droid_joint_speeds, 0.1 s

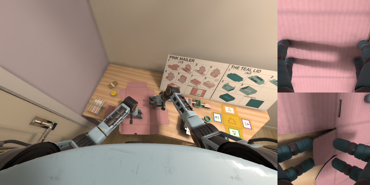R joints 15 10 -20 63 41 -70 -84, 447 -122 17, 1 43 -90, 1 90 43, 27, tips 19 -22 109, 19 20 109, -19 20 109, -19 -23 109. L joints 6 3 -40 78 6 -81 -52, 355 46 14, 0 0 -100, 1 100 0, 112, tips 19 66 131, 19 -67 131, -19 -67 131, -19 66 130. Torso joints 871. Base. Head 0 60. Camera 116 -3 775, 50 0 -87, 0 -100 0

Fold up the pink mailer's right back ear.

[-0.01, -0.17, -0.02, 0.10, 0.09, -0.01, 0.08, 0.78, 0.000, 0.000, 0.000, 0.000, 0.000, 0.000, 0.000, 0.000, 0.000, 0.000, 0.000, 0.000, 0.00, -0.01, -0.01, 0.00, -0.01, -0.01, 0.01, 0.08, 0.000, 0.000, 0.000, 0.000, 0.000, 0.000, 0.000, 0.000, 0.000, 0.000, 0.000, 0.000, 0.000, 0.000, 0.000, 0.00, 0.00, 0.00]
